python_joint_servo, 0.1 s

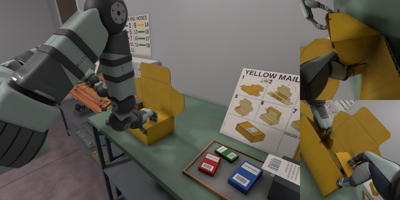R joints 134 -3 7 136 -19 63 -24, 469 -93 937, 42 13 -90, 86 27 44, 53, tips 14 4 105, 18 70 106, 4 70 105, -10 66 102. L joints 113 35 30 110 -12 20 -126, 556 119 892, 68 7 -73, -17 98 -5, 0, tips 4 -35 103, 15 -41 103, 5 -38 52, -8 -36 47. Torso joints 728. Base. Camera 110 -563 1317, 57 71 -41, 76 -65 -6
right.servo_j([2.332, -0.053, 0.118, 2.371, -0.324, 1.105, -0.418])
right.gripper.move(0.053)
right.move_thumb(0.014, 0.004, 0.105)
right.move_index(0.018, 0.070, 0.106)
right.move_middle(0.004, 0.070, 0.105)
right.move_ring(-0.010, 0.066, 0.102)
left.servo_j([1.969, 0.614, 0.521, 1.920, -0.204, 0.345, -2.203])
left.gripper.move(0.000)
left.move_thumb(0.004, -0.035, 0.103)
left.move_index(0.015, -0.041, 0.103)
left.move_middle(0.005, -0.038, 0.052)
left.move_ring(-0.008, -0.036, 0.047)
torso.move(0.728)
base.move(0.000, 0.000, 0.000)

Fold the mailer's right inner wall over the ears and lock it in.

right.servo_j([2.331, -0.053, 0.117, 2.364, -0.320, 1.096, -0.415])
right.gripper.move(0.038)
right.move_thumb(0.013, 0.012, 0.105)
right.move_index(0.017, 0.066, 0.106)
right.move_middle(0.004, 0.069, 0.105)
right.move_ring(-0.010, 0.065, 0.102)
left.servo_j([1.959, 0.618, 0.510, 1.929, -0.228, 0.363, -2.246])
left.gripper.move(0.001)
left.move_thumb(0.016, -0.063, 0.089)
left.move_index(0.020, -0.018, 0.089)
left.move_middle(0.005, -0.038, 0.053)
